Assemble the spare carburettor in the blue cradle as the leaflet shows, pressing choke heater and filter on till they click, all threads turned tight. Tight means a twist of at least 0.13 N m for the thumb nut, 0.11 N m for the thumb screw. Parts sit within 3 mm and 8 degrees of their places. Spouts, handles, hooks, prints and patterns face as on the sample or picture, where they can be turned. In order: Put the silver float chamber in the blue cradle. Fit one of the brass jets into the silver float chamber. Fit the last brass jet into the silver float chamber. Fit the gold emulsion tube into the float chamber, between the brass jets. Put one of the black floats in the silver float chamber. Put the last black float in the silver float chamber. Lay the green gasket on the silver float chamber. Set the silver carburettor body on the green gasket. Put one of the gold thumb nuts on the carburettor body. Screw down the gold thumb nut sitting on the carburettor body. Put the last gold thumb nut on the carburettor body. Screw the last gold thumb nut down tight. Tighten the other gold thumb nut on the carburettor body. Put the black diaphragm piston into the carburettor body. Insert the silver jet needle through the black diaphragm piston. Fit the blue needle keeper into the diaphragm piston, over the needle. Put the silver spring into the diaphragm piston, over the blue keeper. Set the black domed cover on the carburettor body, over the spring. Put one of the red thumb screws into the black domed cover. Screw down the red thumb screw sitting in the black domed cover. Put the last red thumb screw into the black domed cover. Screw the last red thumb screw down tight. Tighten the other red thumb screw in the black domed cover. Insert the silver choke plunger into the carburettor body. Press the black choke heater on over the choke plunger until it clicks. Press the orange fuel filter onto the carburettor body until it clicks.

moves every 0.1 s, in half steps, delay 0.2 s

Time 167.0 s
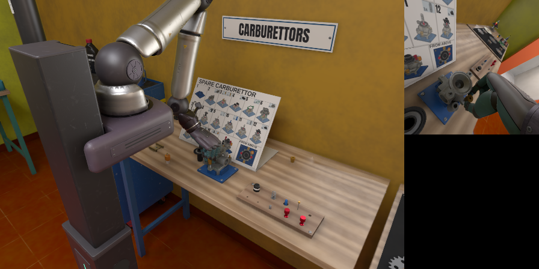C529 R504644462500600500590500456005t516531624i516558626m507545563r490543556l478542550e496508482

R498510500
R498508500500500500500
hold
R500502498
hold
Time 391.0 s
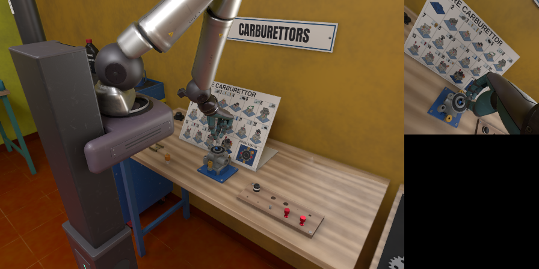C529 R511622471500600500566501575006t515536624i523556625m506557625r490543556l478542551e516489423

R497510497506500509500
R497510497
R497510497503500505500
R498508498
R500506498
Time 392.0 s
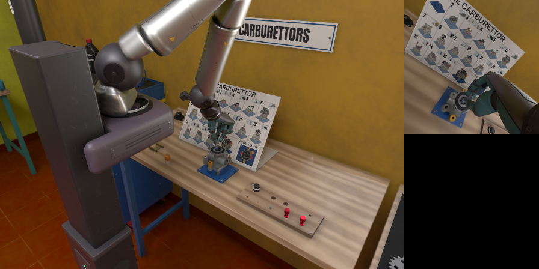C529 R511626471494600503566502575006t514536624i523556625m506557625r490543556l478542551e520494419

R502502500
R500504498
R500506498
R500506498
R500508498
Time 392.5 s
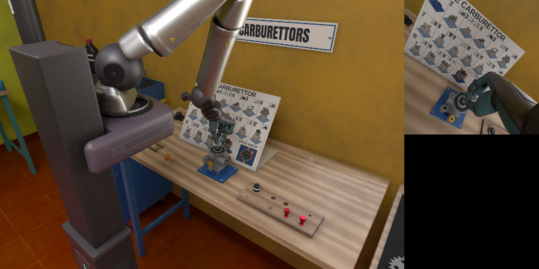C529 R512627471494600503566502575006t514536624i523556625m506557625r490543556l478542551e520494419

R498510498t500508498
R498512498
R498512498
R498512498
R498512498
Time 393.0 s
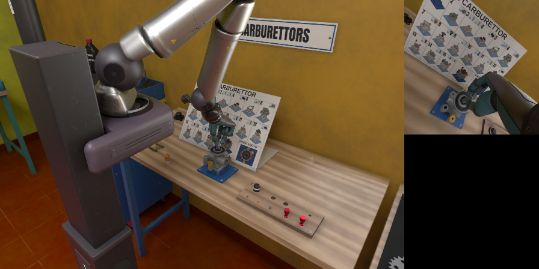C529 R512629471494600503566502575006t514536624i523556625m506557625r490543556l478542551e522497419

R498512498
R500510500
hold
hold
R498500498t501509497
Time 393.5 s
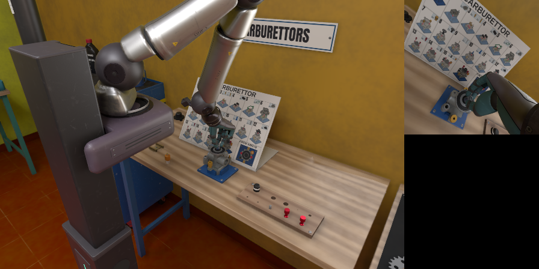C529 R512632471494600503566502575006t514535624i523556625m506557625r490543556l478542551e524500420

hold
hold
hold
R496500499
hold
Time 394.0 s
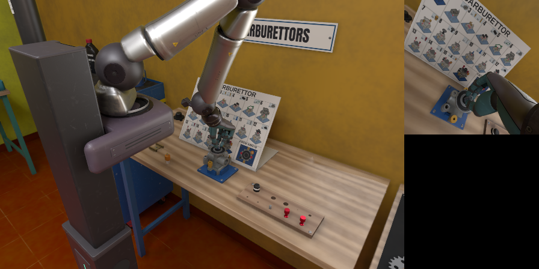C529 R512632471494600503566502575006t514536624i523556625m506557625r490543556l478542551e524500420

hold
hold
Rt500507498i500497499m500496498
Rt500502500i500499500m500499500
Rt500499500i500501500m500501500
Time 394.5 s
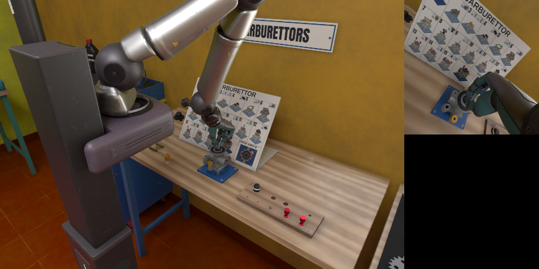C529 R511632471494600503566502575006t514536624i524556625m506557625r490543556l478542551e524500420

Rt500497500i500503500m500503500
Rt500495500i500505500m500505500
Rt500492500i500510500m500509500r500498504l501498502
Rt500495500i500507500r500499503l501497503
Rm500504500r500498507l500498505
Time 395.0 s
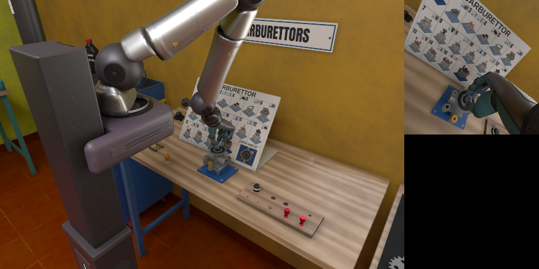C529 R511632471494600503566502575018t514530624i524562625m506563625r490543557l478541552e524501420

Rr500500504
Rr500500504
Rr500500502l501500502
Rr500500502
Rr500500502l500500502
Rr500499501l500500502
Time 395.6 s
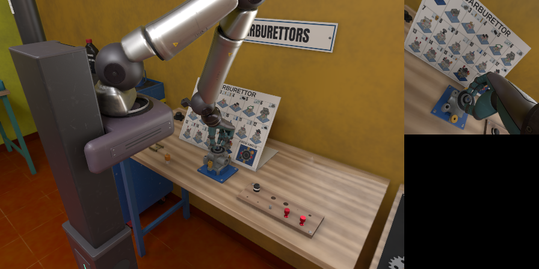C529 R511632471494600503566502575024t514527624i524566625m506567625r490541565l479539558e524501420

R498498498r500499501
R498490498
R498480498
R498474498
R498476498
R498484498
hold
